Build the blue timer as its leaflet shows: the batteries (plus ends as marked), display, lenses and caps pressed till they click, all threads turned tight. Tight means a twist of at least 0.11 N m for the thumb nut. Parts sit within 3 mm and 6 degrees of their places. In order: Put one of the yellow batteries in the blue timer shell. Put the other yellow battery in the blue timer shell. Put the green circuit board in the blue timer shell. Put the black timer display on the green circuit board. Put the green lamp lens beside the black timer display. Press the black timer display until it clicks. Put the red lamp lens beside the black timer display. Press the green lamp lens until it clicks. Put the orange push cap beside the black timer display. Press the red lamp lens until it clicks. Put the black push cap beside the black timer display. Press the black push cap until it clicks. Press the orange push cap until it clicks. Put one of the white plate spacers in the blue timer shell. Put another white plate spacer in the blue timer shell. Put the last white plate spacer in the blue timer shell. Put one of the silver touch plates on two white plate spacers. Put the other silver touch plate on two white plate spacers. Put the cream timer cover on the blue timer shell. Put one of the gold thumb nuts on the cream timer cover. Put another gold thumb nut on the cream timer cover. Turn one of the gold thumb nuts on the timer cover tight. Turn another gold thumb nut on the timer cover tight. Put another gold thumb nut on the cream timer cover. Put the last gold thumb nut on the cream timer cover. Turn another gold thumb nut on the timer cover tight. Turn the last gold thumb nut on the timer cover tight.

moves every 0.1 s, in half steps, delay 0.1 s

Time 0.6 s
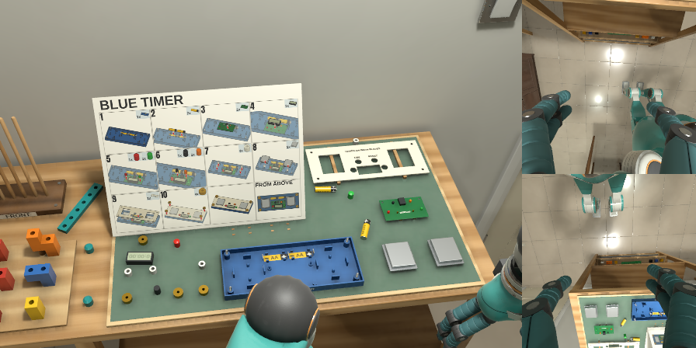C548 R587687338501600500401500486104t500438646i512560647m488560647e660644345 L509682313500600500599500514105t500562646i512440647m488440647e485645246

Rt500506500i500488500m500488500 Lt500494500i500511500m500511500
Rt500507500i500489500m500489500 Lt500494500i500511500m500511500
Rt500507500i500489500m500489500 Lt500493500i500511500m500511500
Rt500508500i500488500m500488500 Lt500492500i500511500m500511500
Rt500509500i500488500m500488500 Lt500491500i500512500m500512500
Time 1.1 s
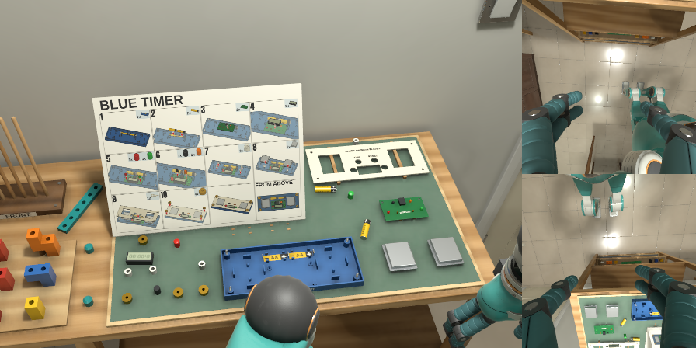C548 R587687338501600500401500486078t500448646i512543647m488543647e660644345 L509682313500600500599500514079t500552646i512456647m488456647e485645246

Rt500509500i500488500m500488500 Lt500491500i500512500m500512500 B501501500
Rt500509500i500488500m500488500 Lt500491500i500512500m500512500 B507504500
Rt500509500i500488500m500488500 Lt500491500i500513500m500513500 B517510499
Rt500512500i500489500m500489500 Lt500489500i500512500m500512500 B527517498
Rt500512500i500494500m500494500 Lt500488500i500506500m500506500 B537523498
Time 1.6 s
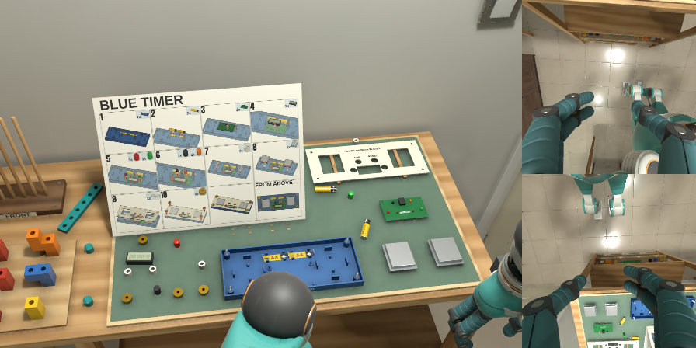C548 R585687340500600500401500486049t500460646i512526647m488526647e657644348 L508682315499600500599501514050t500540646i512473647m488473647e482645249

Rt500512500i500496500m500496500 Lt500487499i500504499m500504499 B545527498
Rt500510499 Lt500487499 B550531497
Rt500512496i500489497m500489497 Lt500493498i500507498m500507498 B552533497
Rt500505500i500499500m500499500 Lt500501500i500501500m500501500 B554533497
Rt500510497i500493497m500493497 Lt500495498i500503499m500503499 B553532497
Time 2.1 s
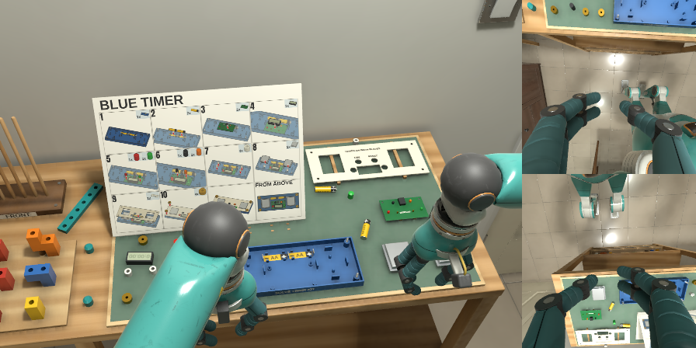C548 R567687364500600500401500487024t500477645i512518647m488518647e640644369 L489682339499600500599501513024t500522645i512481646m488481646e464645272

Rt500499502i500504501m500504501 Lt500482494i500511496m500511496 B550531497
Rt500499501i500504501m500504501 Lt500497501i500498501m500498501 B545528497
Lt500495499i500504499m500504499 B538523498
Lt500508504i500493503m500493503 B529518498
Lt500505502 B519512499
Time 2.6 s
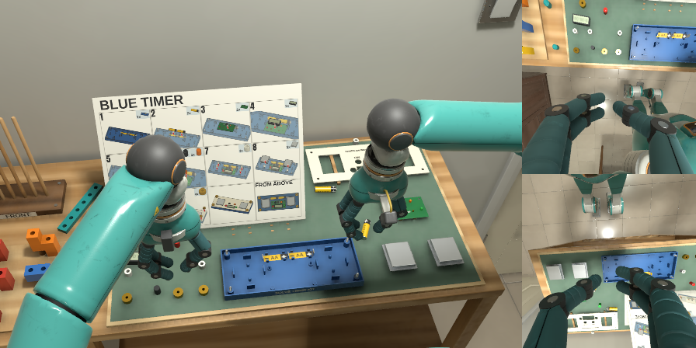C548 R548688388501600499401501488020t500481645i512518646m488518646e621644393 L470683364500600500599500512012t500515644i512486645m488486645e444645297

B509506499
hold
Li500499500m500499500
hold
hold
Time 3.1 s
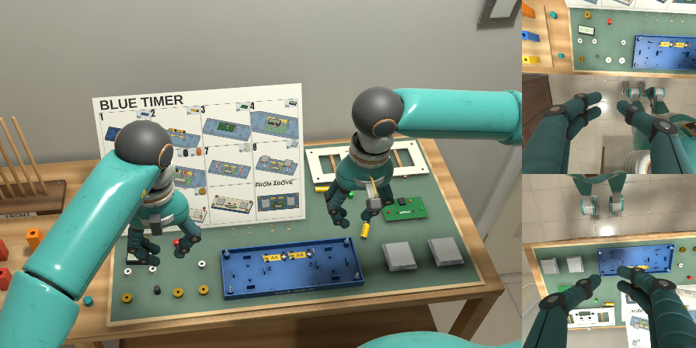C548 R545687392501600500401501489021t500480645i512519647m488519647e617644397 L467682369500600500599500511021t500520646i512482647m488482647e440645303

hold
hold
hold
R505512511
R511526524500502500500
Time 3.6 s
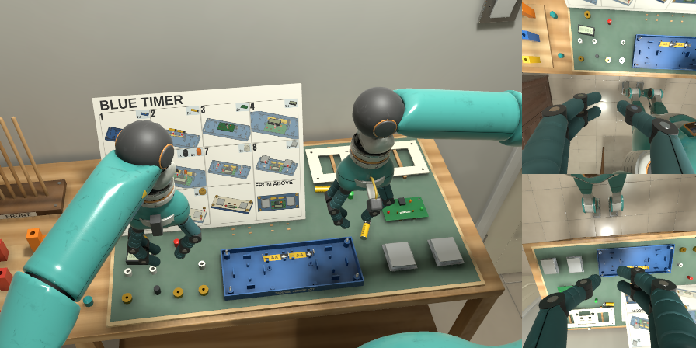C548 R545688393500600500401500488021t500480645i512519647m488519647e617644397 L467682369500600500599500511021t500520646i512481647m488481647e440645302

R522548543500512500500
R531568561500520500500
R537582575500526500500
R540586581501528502500e544544519
R540588581501528502500e543544515
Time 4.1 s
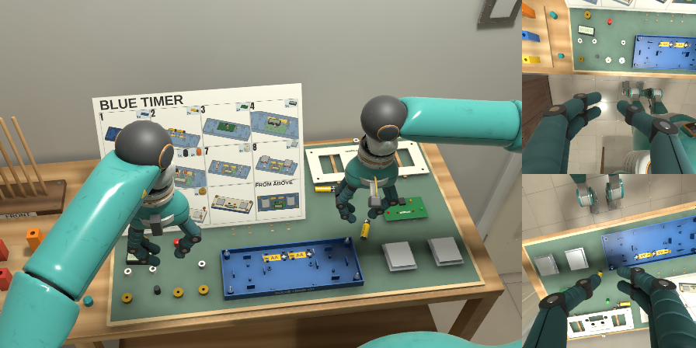C548 R553705408500600499400501505021t500480645i512519647m488519647e625653403 L467682369500600500599500511021t500520646i512481647m488481647e440645303

R539590579500528500500e534546515
R530592565500526500500e525548515
R522588547501524502500e518540511
R514568525501516502500
R503542507500508500500
